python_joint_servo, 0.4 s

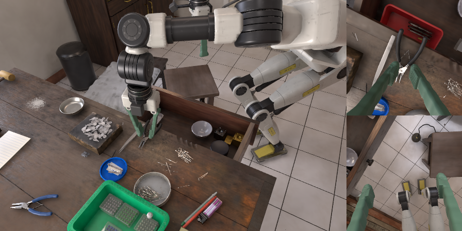R joints 169 -4 -93 93 -83 35 -172, 509 51 266, 0 0 -100, 0 -100 0, 124. L joints 157 20 -126 53 -80 33 1, 787 354 173, 4 1 -100, -88 48 -3, 21. Torso joints 147. Camera 798 868 762, -14 -68 -72, -97 25 -5
right.servo_j([2.952, -0.069, -1.618, 1.618, -1.440, 0.615, -2.998])
right.gripper.move(0.124)
left.servo_j([2.746, 0.353, -2.205, 0.929, -1.394, 0.571, 0.015])
left.gripper.move(0.021)
torso.move(0.147)

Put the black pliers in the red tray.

right.servo_j([2.952, -0.070, -1.617, 1.618, -1.440, 0.615, -2.997])
left.servo_j([2.721, 0.277, -2.309, 0.787, -1.401, 0.697, -0.196])
left.gripper.move(0.032)
